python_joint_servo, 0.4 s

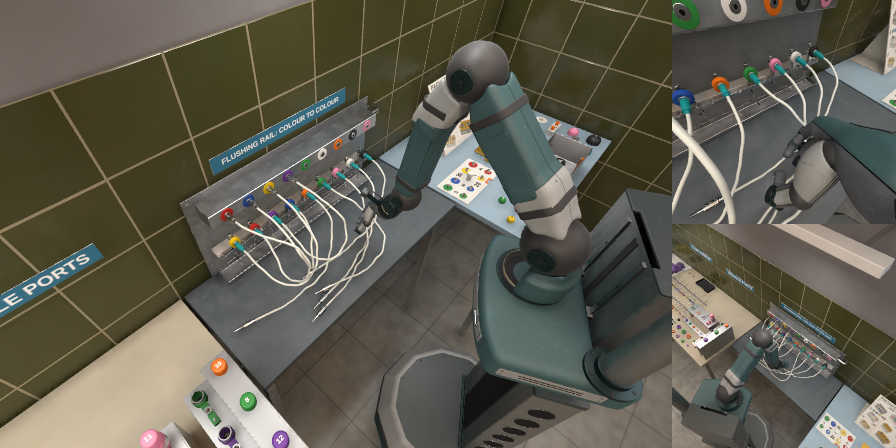R joints 30 40 133 -24 70, 470 -193 144, 49 37 -79, 10 -92 -38, 12, tips 17 29 106, 18 66 108, 7 44 74. Torso joints 790. Base. Camera 335 516 983, 18 -63 -75, -96 -28 1
arm.servo_j([0.521, 0.694, 2.318, -0.414, 1.226])
arm.gripper.move(0.012)
arm.move_thumb(0.017, 0.029, 0.106)
arm.move_index(0.018, 0.066, 0.108)
arm.move_middle(0.007, 0.044, 0.074)
torso.move(0.790)
base.move(0.000, 0.000, 0.000)

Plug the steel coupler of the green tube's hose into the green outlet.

arm.servo_j([0.467, 0.881, 2.350, -0.708, 0.970])
arm.gripper.move(0.009)
arm.move_index(0.018, 0.061, 0.107)
